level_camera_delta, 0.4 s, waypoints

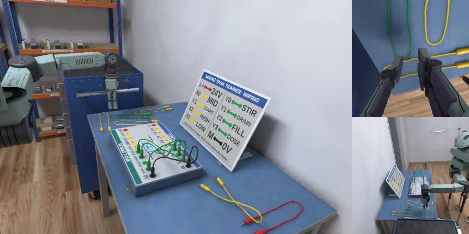R -307 474 1114, 0 100 -1, 11 -1 -99, 25. Base. Camera 560, 3 43 90, 100 -6 0

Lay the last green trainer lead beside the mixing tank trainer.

R500524498500500500492 B500500500
